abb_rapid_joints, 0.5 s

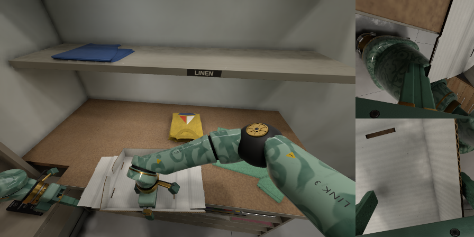R joints 87 -13 -115 82 -120 79 -18, 341 118 26, 0 -1 -100, -100 -8 0, 109. L joints 27 83 -67 89 154 -58 -13, 306 412 -9, 6 -66 -75, 7 -75 66, 0. Torso joints 337. Base. Head 6 40. Camera 151 9 583, 76 7 -65, 10 -100 0
T_ROB_R: MoveAbsJ [86.8,-13.2,-114.8,82.4,-120.1,79.3,-17.9], vmax, fine, tool0;
T_ROB_R: g_MoveTo 109.1;
T_ROB_L: MoveAbsJ [26.6,82.9,-66.6,89.3,153.9,-57.5,-12.8], vmax, fine, tool0;
T_ROB_L: g_MoveTo 0.0;
Set_torso [337.4];
Set_base [0.0,0.0,0.0];
Set_head [5.6,40.2];

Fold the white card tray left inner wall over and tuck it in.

T_ROB_R: MoveAbsJ [85.9,-13.3,-115.4,81.6,-120.5,78.5,-18.0], vmax, fine, tool0;
T_ROB_L: MoveAbsJ [26.6,82.3,-66.7,89.8,152.7,-56.3,-12.2], vmax, fine, tool0;
Set_base [0.0,-0.2,0.0];
